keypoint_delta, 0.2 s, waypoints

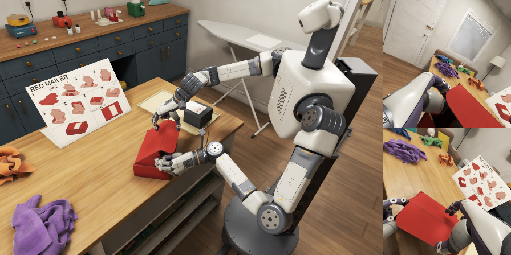R -63 686 831, 9 100 -3, -99 9 14, 74, tips 15 2 124, 24 91 125, 7 91 125, -10 40 66, -22 39 60. L -87 757 714, -87 33 37, 43 14 89, 1, tips 16 -42 124, 24 -60 125, 7 -57 124, -10 -42 58, -22 -41 53. Base. Camera 1683, 3 63 77, 100 -5 0

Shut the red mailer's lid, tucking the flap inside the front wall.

R495501494510497508502502505t500500500i500500500m500500500r500500499l501500499 L500500501498500494502501502t498496499i499501499m500501499r500499499l500500500 B500500500
